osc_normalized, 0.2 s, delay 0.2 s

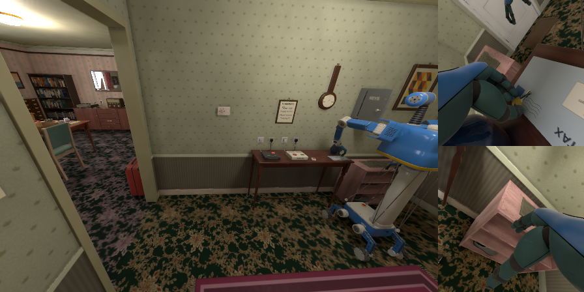R 211 -302 -28, -1 -4 -100, 98 -19 0, 96, tips 15 -12 123, 21 106 124, 4 106 125. L 517 61 24, 6 -4 -100, 23 97 -2, 20, tips 15 -29 124, 22 -65 126, 4 -64 125. Base. Camera -1098 1751 838, 92 -6 -40, -5 -100 3

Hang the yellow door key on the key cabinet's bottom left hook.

[0.000, 0.000, 0.000, 0.000, 0.000, 0.000, -1.00, 0.000, 0.000, 0.000, 0.000, 0.000, 0.000, 0.000, 0.000, 0.000, 0.000, 0.000, 0.000, 0.000, 0.000, 0.000, 0.82, 0.000, -0.008, 0.000, 0.001, 0.017, 0.001, 0.000, 0.017, 0.001, 0.000, 0.000, 0.000]
